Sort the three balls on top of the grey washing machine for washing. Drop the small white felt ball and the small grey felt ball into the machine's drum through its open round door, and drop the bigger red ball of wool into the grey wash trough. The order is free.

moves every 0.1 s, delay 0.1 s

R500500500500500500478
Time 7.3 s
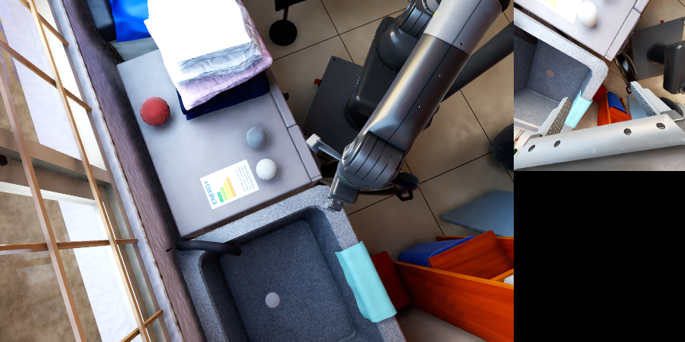C579 R545683278500600500538501592110e599606361

R494505505
R484513513501501500500
R475520521501502501500
R470524525501503501500
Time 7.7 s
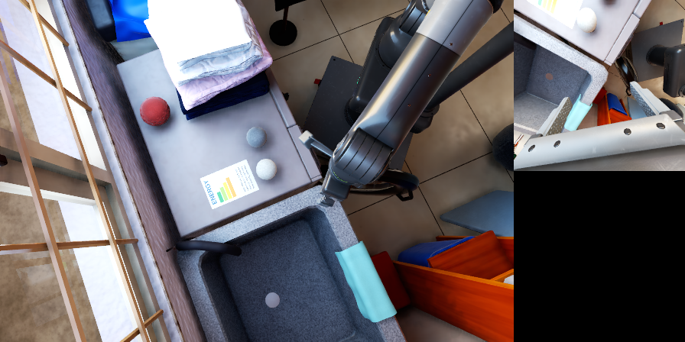C579 R541687281499600500539500592104e598606362

R468526528501503501500
R467528529502502501500
R466528529502502501500
R467528530501503501500
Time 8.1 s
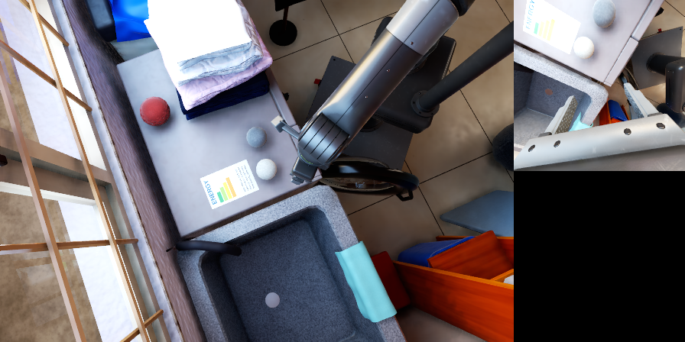C579 R527699294498600503542498591088e593607362

R467527530501503501500
R468528530501502501500
R469527529501502501500
R472525528501502501500
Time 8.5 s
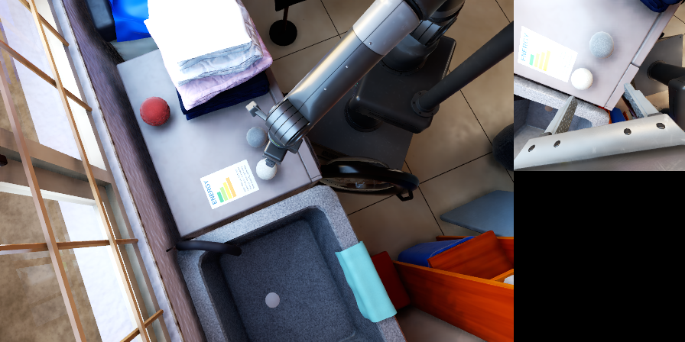C579 R513711307497600504546498589088e586610362

R475522525500502501500
R479519521500502502500
R484515516
R489511511
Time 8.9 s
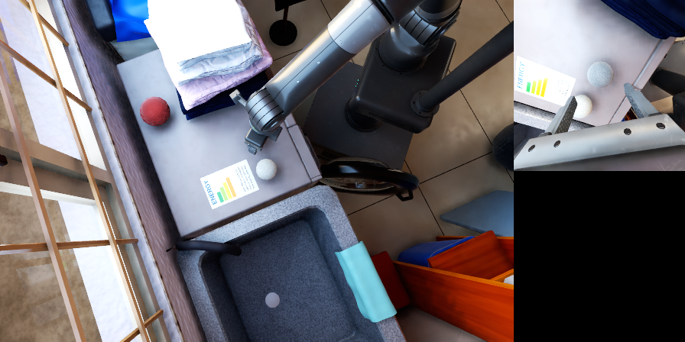C579 R503720317496600505548498587088e579613362

R493506507
hold
R500500501
R500500500
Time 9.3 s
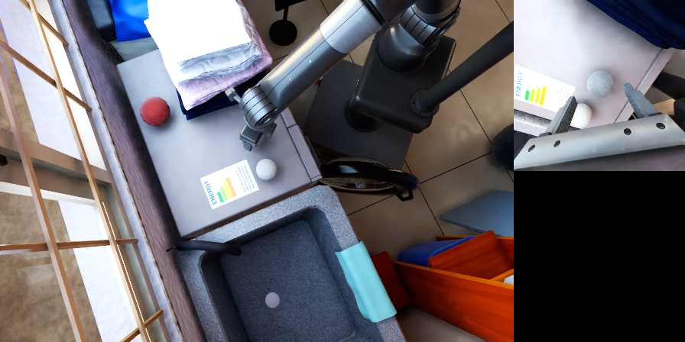C579 R500723320495600505548498587088e577614362

hold
R500507501
R500520502
R500528502
R500529502500500500462
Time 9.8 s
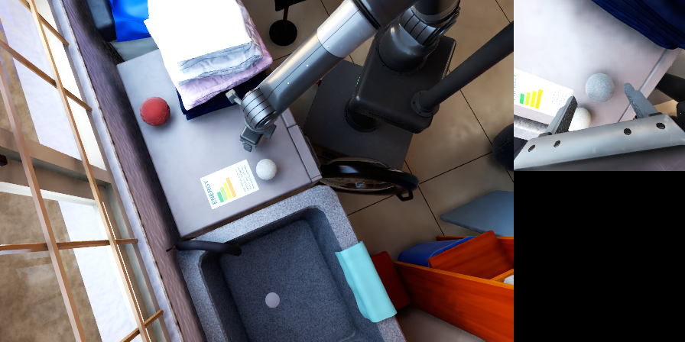C579 R500729320495600505548498587088e576615361

R500525502
R499520502
R499512501
R500505500
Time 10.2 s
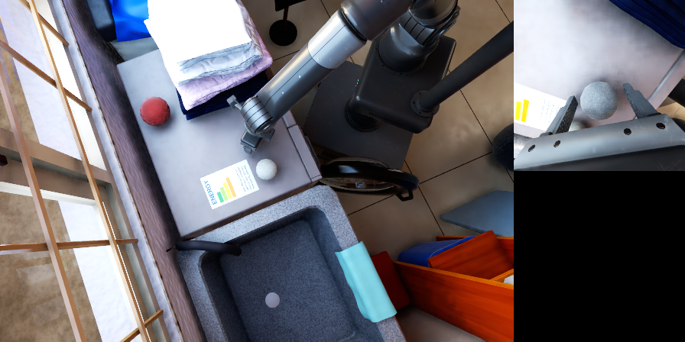C579 R500739321495600505548498587082e571618358

hold
R500500500500500500478
hold
hold
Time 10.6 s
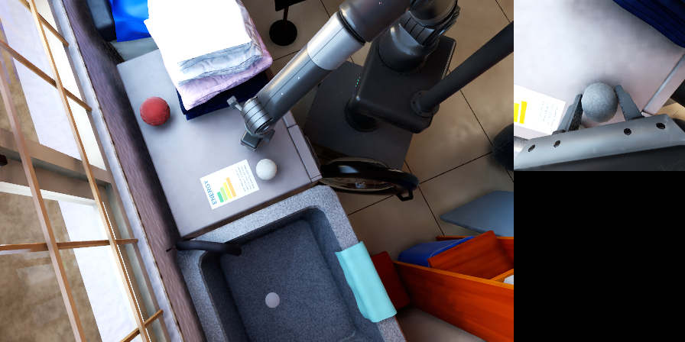C579 R500739321495600505548498587055e571619358

hold
hold
hold
R501496500
R503481499500498500497
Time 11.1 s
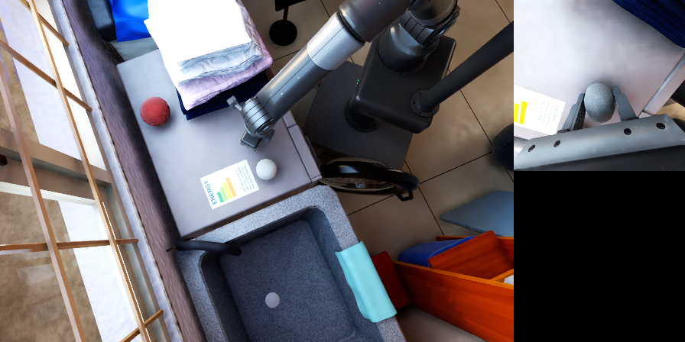C579 R500739321495600505548498587048e571619358

R508464499500496499500
R519453501500494498500
R531451505500493497500
R542458512500492496500
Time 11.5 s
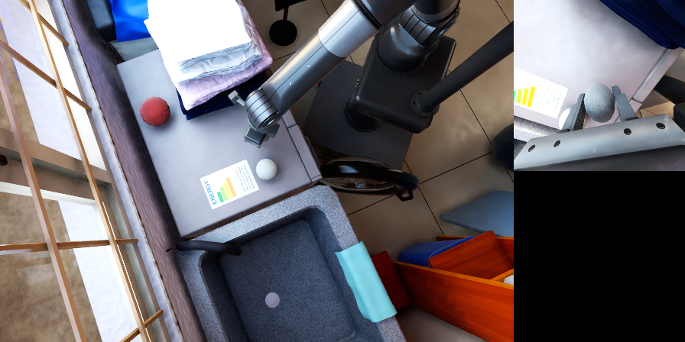C579 R504726321496600505544497590048e577613363

R549467521500492494500
R551478531499492493500
R551488538499492493500
R548498544499492493500
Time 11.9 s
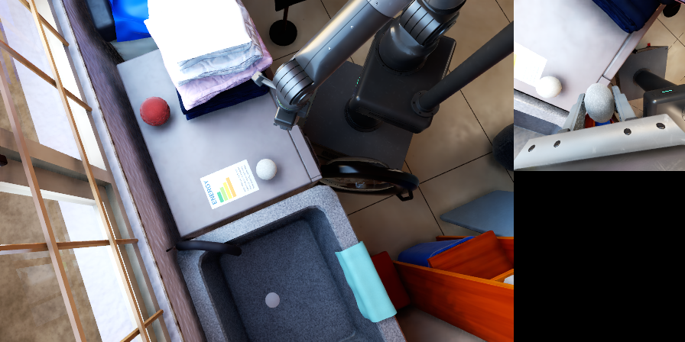C579 R524712329503600503532496595047e594603377

R543505549499493492500
R536513553499493492500
R529519555499494492500
R520526555499494491500
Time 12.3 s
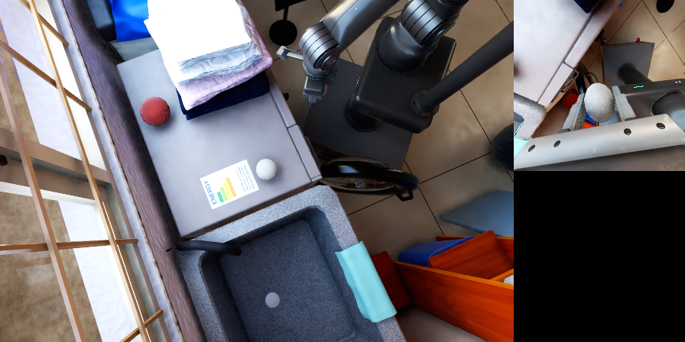C579 R542713349512599502521495598047e608599389

R512531554499495491500
R504536553499495492500
R499539550499495493500
R495542547498495494500e455511488
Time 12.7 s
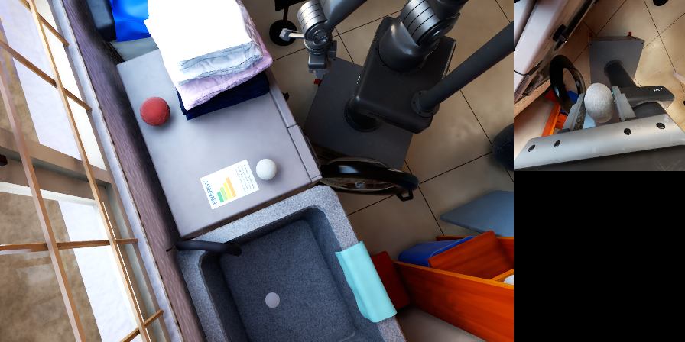C579 R548726373524597501512495599047e603599391

R493545544497496495500
R494548540497496497500
R496551538497495499500
R498554533497495500500
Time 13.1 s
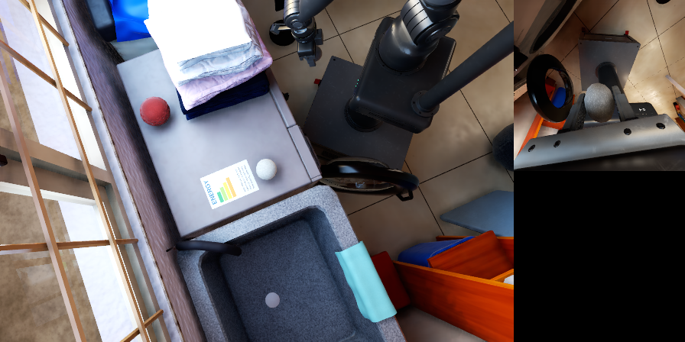C579 R546746392532595499505499600047e581606387

R498557527496495502500
R497560519495495505500
R497562511495495507500
R495563502495495509500
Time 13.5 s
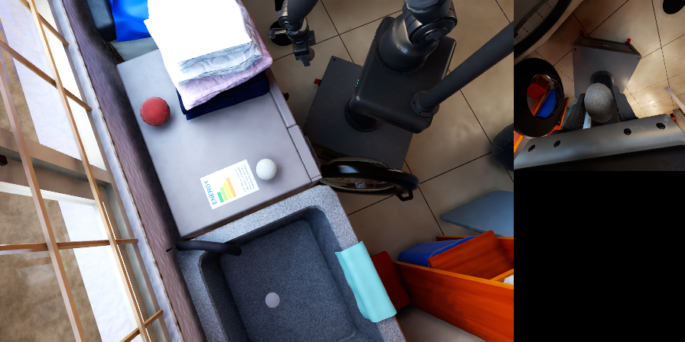C579 R545771404530595495497506600047e556620394

R494563495494495511500
R492562487493495514500
R491560480493496517500
R489556472492496519500
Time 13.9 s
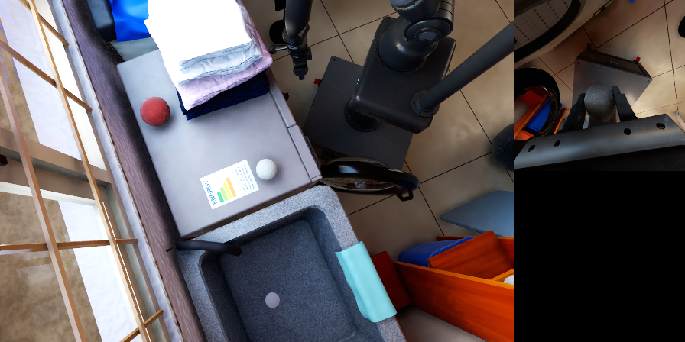C579 R543799403516598489488513598047e537641413

R488553467491496520500
R487548464490497521500
R486542462490498522500
R484537461491499522500
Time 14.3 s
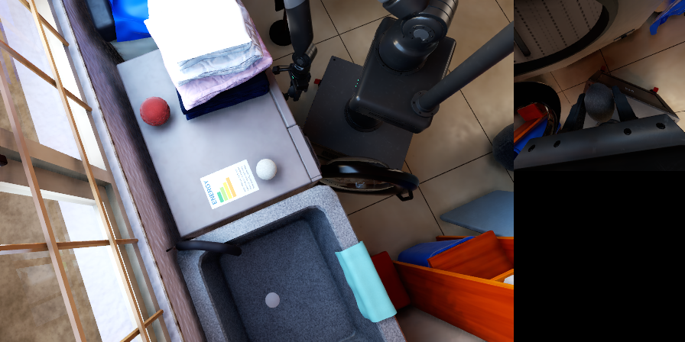C579 R539823390490597478477520595047e529674439

R483533461491499522500
R481527462492499521500
R479522465493500520500
R476517466493500519500e508558501
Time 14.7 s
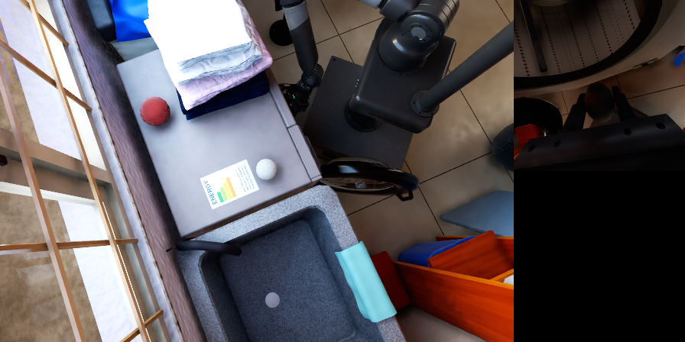C579 R532838374462586466469522592047e529707449

R474514468493500519500
R470510470494500518500
R465505470495500518500
R460500472495500518500
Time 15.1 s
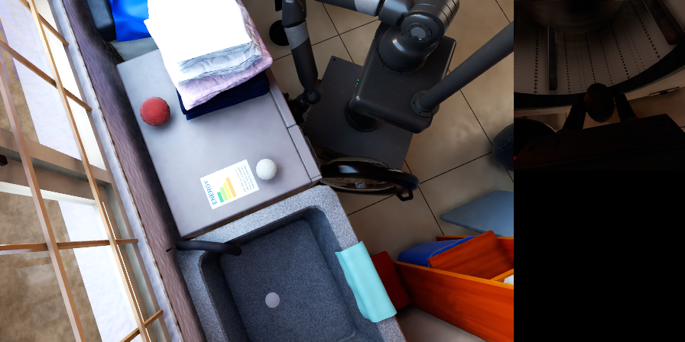C579 R521844360441569459463521590047e532730447

R457496475495500518500
R456492478495499518500
R456489481496499517500
R462489485497500514500e500510490
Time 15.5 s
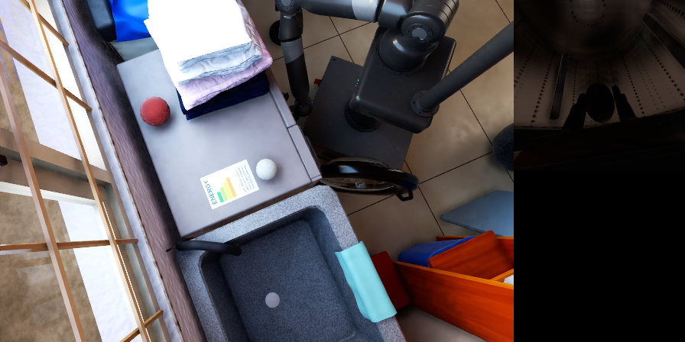C579 R503843350425549455457516589047e532740441

R469489489497500510530
R483493494498499506500
hold
hold
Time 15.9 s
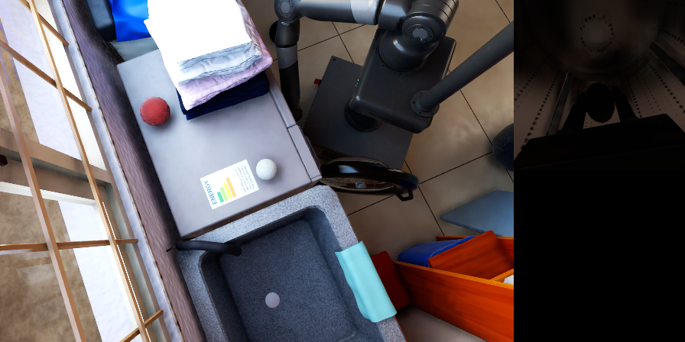C579 R490840345419535453455512588047e532743438

hold
hold
hold
hold
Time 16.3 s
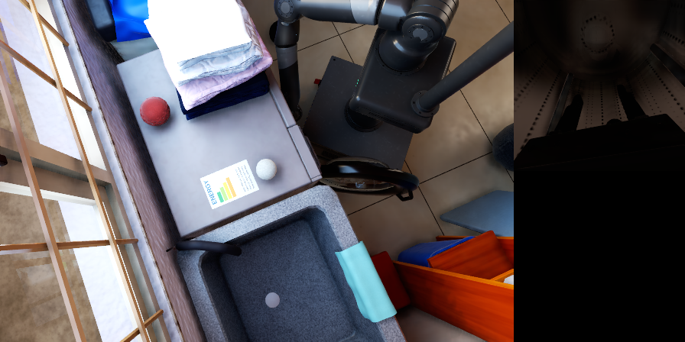C579 R490839345419535453454512588069e532743437

hold
hold
hold
hold
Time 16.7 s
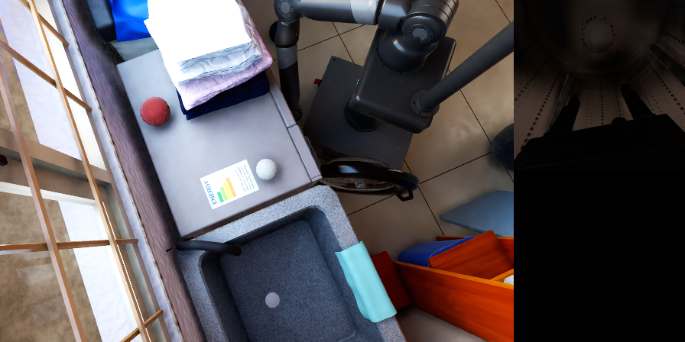C579 R490839345419535453454512588077e532743437

hold
hold
hold
hold
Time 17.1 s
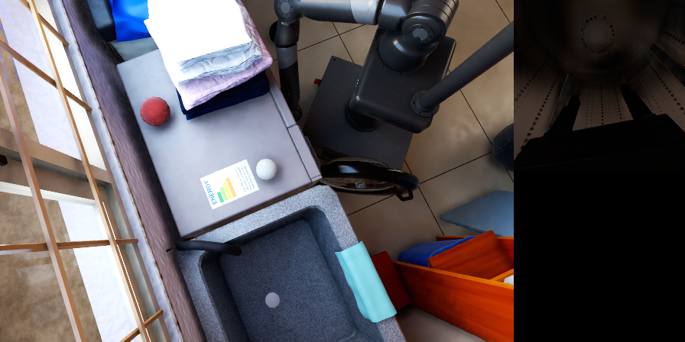C579 R490839345419535453454512588077e532743437

hold
hold
hold
hold
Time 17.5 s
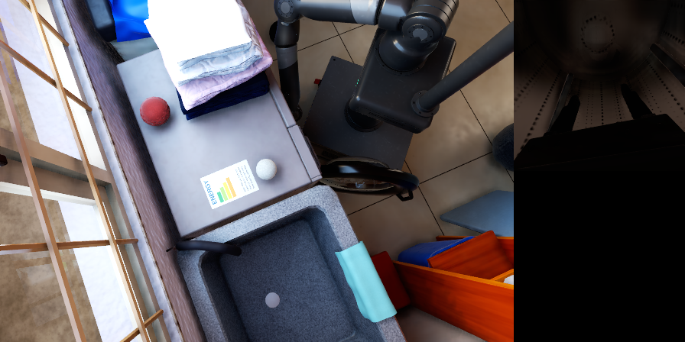C579 R490839345419535453454512588077e532743437

hold
hold
hold
hold
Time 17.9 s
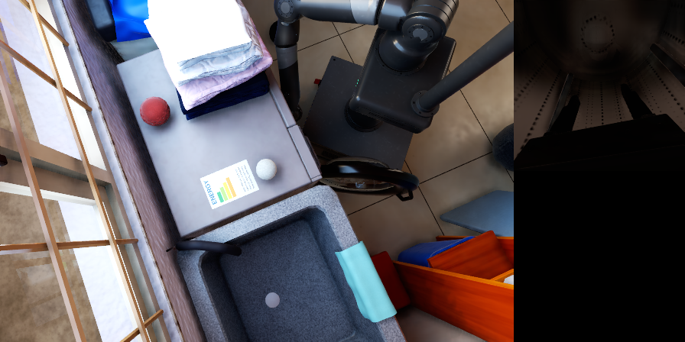C579 R490839345419535453454512588077e532743437

hold
hold
R511504503503500497533
R523508507506499493500
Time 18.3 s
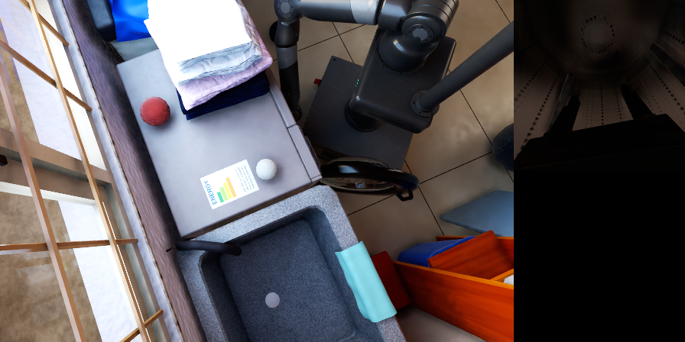C579 R490839345419535453454512588077e532743437

R531509510507497491500
R535510513508497490500
R538509515509497489500
R539507517510497488500
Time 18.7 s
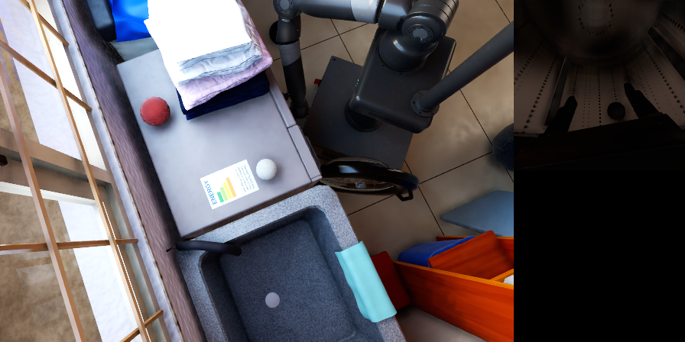C579 R502843349425549455453509588093e531739439

R537503519510497487500
R535501520510496487500e493475502
R531498521510496488500e493471500
R528495523510496488500e491467497
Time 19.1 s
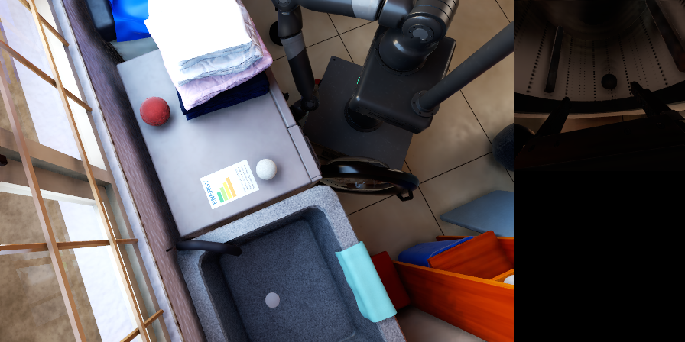C579 R518845357438568460450505586110e528729440

R525492524510496488500e491463495
R521490524510496488500e492462494
R517489521508497489500e493464492
R512490518507498491500e494469492
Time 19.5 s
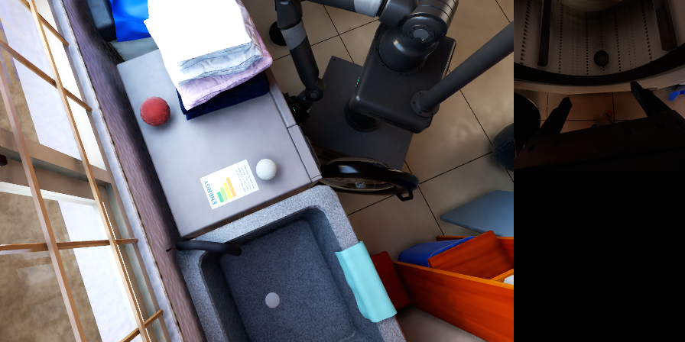C579 R530842367453582468446502584110e524715438

R506494510504498495500e497481494
R502498503
hold
hold
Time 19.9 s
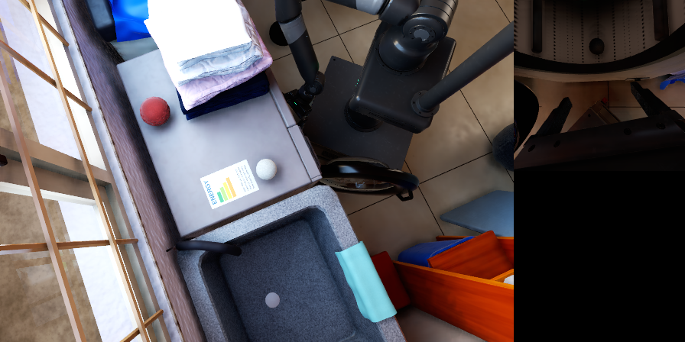C579 R533839372461588472444502583110e523706436

R503492511504498495500
R507483524508496490500
R510475532511495487500
R511470535512494485500
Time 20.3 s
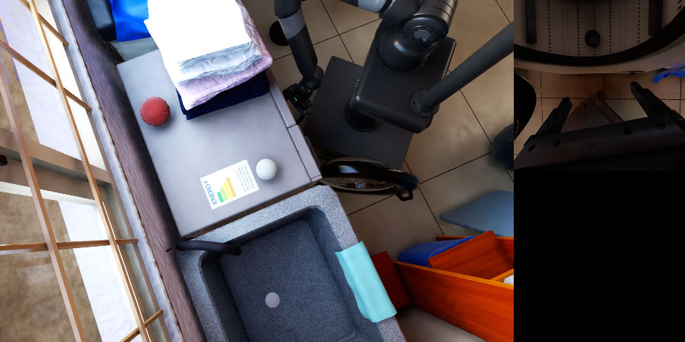C579 R535835379471593477441501581110e522697434

R510465538513494484500
R510461539513494483500
R510456539513494482500
R509450538512494482500
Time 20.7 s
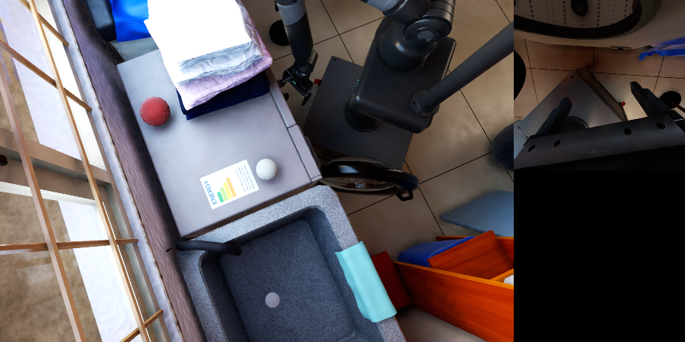C579 R540819395495600493434502575110e524667418

R508445533510494484500
R508442528509495485500
R507439522509495486500
R506437515508494487500
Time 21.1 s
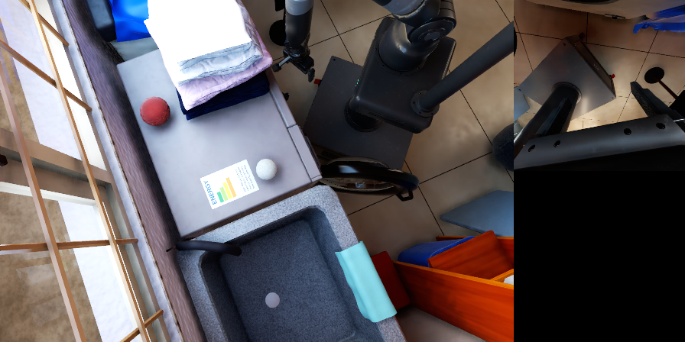C579 R544796408518598508429507570110e536641394

R506436506507494488500e546462452
R507437498506494489500e549464461
R507438489505493491500
R508441482505492493500
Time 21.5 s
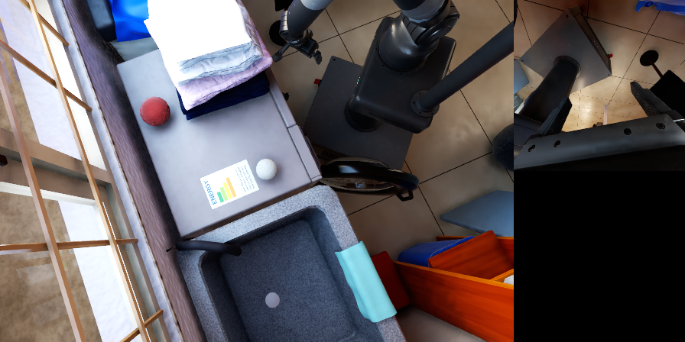C579 R546768409532593518425513564110e555623375

R509445473504492495500
R510450465503491496500
R511456459503490497500
R512462454503489498500
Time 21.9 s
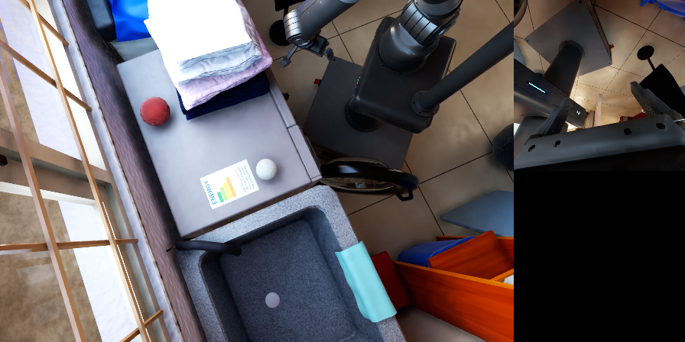C579 R550746396534590526418515555110e580609372

R513468449503488499500
R511473446503488499500
R505477444504487499500e518498489
R498480443504487500500e510502482
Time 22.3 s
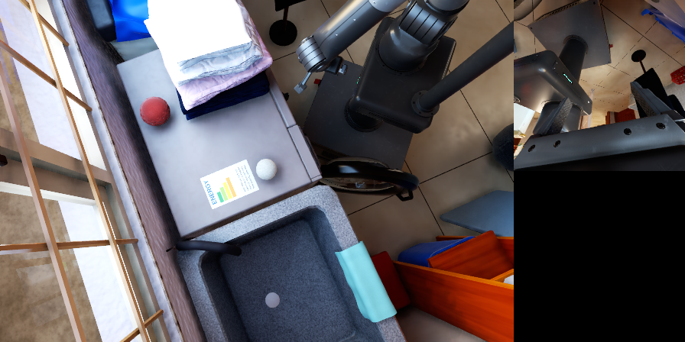C579 R554732374530588536410514540110e596603374

R487483443503487501500e501506476
R476485446502488501500e494510471
R466488450503489501500
R458490455503490501500
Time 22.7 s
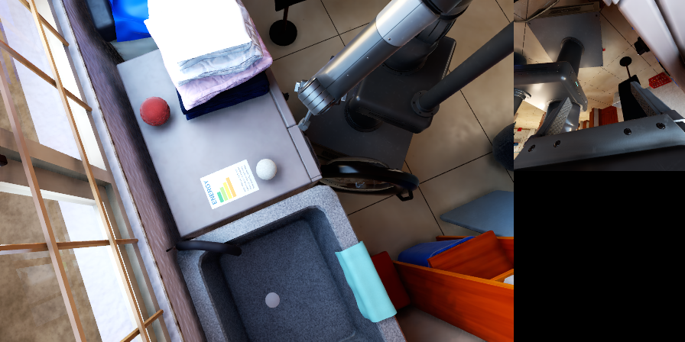C579 R547725350521587545403511523110e598605364

R452492460503491502500
R448494464503492503500
R446496466503492503500
R445497469503491503500e476528469
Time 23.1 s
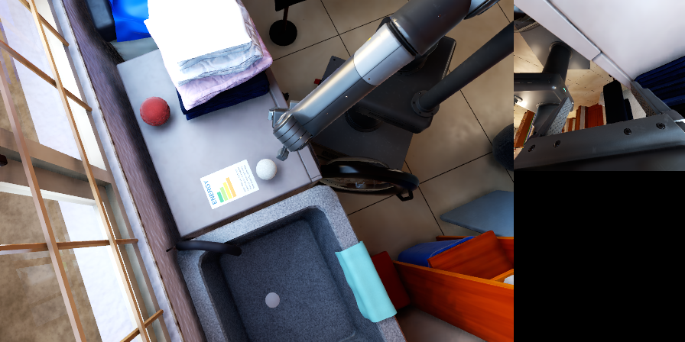C579 R526722333512584552401508511110e589614350

R443497471504491504500e476530470
R442498472504492505500e474533472
R440500474505492505500e472536474
R439501476505491505500e471540476
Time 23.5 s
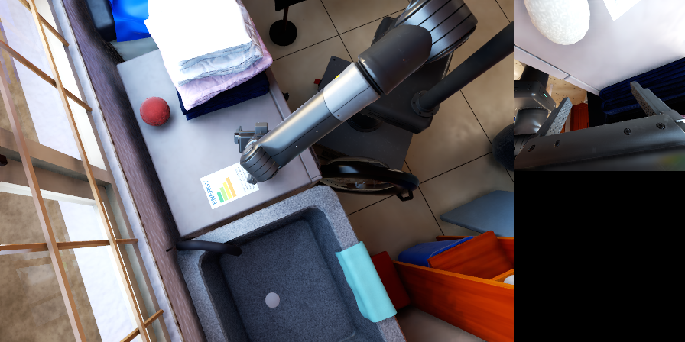C579 R501720321501581558400502499110e578627338

R439502479506490506500
R437503483506490507500
R436505488507490507500
R434507494507490507500
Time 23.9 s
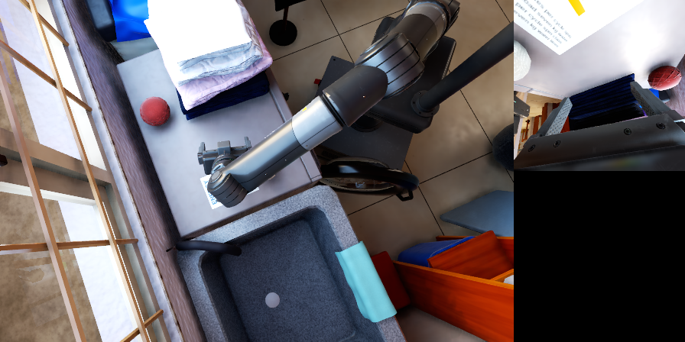C579 R475721312487575564401495485110e565646328

R435508503508490507500
R436508513508491506500
R442508522507492505500
R448506528506494504500
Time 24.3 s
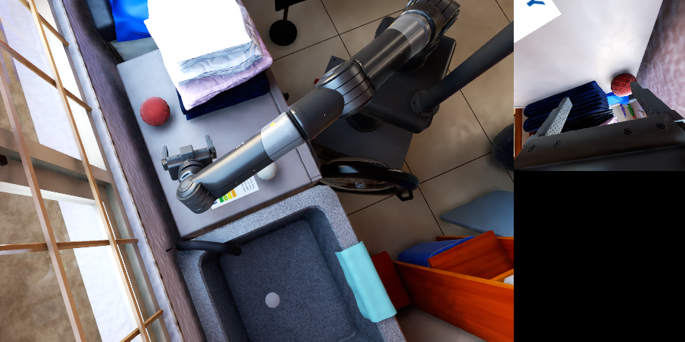C579 R448725314472566570405490471110e549669327

R458502528506495504500
R467501526505496503500
R476499520503497502500
R483500516502498501500
